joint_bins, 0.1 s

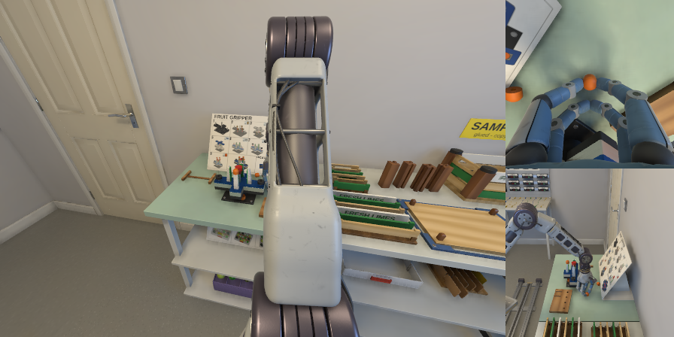R joints 55 35 101 0 43 143, 631 -464 20, 0 0 -100, -95 31 0, 16, tips 19 -16 147, 18 17 147, -18 6 143, -18 -6 143. Torso joints 315. Base. Head -52 31. Camera 295 119 511, 52 -68 -51, -79 -61 0

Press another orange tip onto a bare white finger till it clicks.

128 128 128 128 128 128 3 128 128 128 128 128 128 128 128 128 128 128 128 128 128 128 128 128 128
